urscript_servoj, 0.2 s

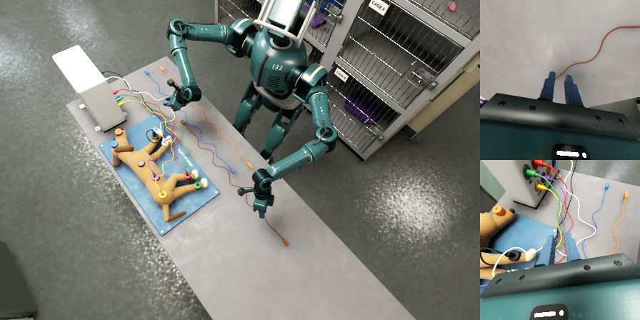R joints 110 32 -119 101 -110 105 -52, 506 -285 164, 23 -72 -66, -91 -39 11, 20. L joints 102 44 -110 66 -99 80 -44, 607 418 132, 17 33 -93, -90 -34 -29, 20. Torso joints 403. Base. Camera 974 510 1266, -38 -26 -89, -66 75 7
servoj([1.9142, 0.5530, -2.0763, 1.7586, -1.9148, 1.8411, -0.9099]) # right
rq_move(209) # right
servoj([1.7721, 0.7658, -1.9229, 1.1455, -1.7347, 1.3957, -0.7722]) # left
rq_move(210) # left
set_torso([0.403])
set_base([0.000, 0.000, 0.0000])

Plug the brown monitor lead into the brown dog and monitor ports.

servoj([1.8561, 0.4573, -2.0973, 1.6772, -1.8096, 1.8493, -0.6962]) # right
servoj([1.7446, 0.7570, -1.9962, 1.0621, -1.8143, 1.3791, -0.9854]) # left
set_base([0.000, 0.000, 0.0001])
